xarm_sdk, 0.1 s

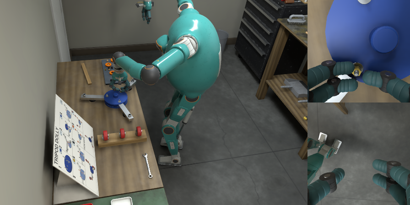R 307 -310 210, 0 0 -100, 47 -88 0, 40, tips 0 -29 145, 12 28 146, -12 28 146. L 371 317 39, -1 0 -100, 98 17 -1, 7, tips 0 14 129, 12 -14 131, -12 -8 129. Base. Camera 47 1694 1187, 6 -75 -66, -99 -13 5
right.set_servo_cartesian([307.2, -310.2, 209.8, -179.8, -0.1, 28.0])
right.set_gripper_position(267)
right.move_thumb(0.0, -29.0, 145.3)
right.move_index(11.5, 27.7, 146.5)
right.move_middle(-11.5, 27.7, 146.3)
left.set_servo_cartesian([371.1, 316.9, 38.8, -179.5, 0.1, 100.0])
left.set_gripper_position(49)
left.move_thumb(0.0, 13.5, 129.3)
left.move_index(11.5, -13.6, 131.0)
left.move_middle(-11.5, -8.2, 129.0)
base.move(0.0, 0.0, 0.0)

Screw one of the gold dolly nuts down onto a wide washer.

right.set_servo_cartesian([307.2, -310.1, 210.0, -179.8, -0.1, 28.0])
right.set_gripper_position(265)
right.move_thumb(0.0, -29.1, 145.2)
right.move_index(11.5, 27.5, 146.4)
right.move_middle(-11.5, 28.3, 146.3)
left.set_servo_cartesian([374.3, 317.6, 38.7, -179.5, -0.2, 127.7])
left.set_gripper_position(63)
left.move_thumb(0.0, 13.1, 129.3)
left.move_middle(-11.5, -11.5, 129.6)
